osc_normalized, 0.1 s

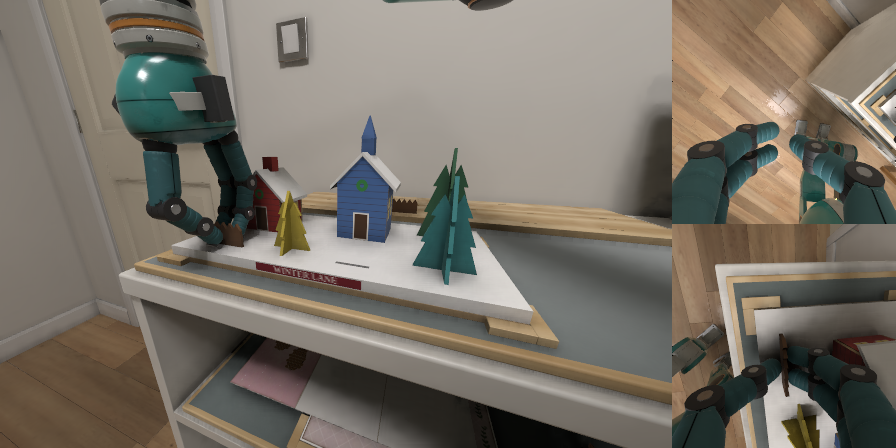R 433 50 44, 13 -8 -99, 84 -52 16, 4, tips 0 -11 144, 12 11 147, -12 11 147. L 421 313 211, 0 0 -100, 12 -99 0, 9, tips 0 14 146, 12 -12 146, -12 -13 147. Base. Head -13 17. Camera 182 -20 119, 93 -21 -29, -22 -98 0

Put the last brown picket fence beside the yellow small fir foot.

[0.000, 0.000, 0.050, 0.000, 0.000, 0.000, 0.88, 0.000, 0.000, 0.000, 0.000, 0.000, 0.000, 0.000, 0.000, 0.000, 0.000, 0.000, 0.000, 0.000, 0.000, 0.000, 0.86, 0.000, 0.000, 0.000, 0.000, 0.000, 0.000, 0.000, 0.000, 0.000, 0.000, 0.000, 0.000, 0.000, 0.000]
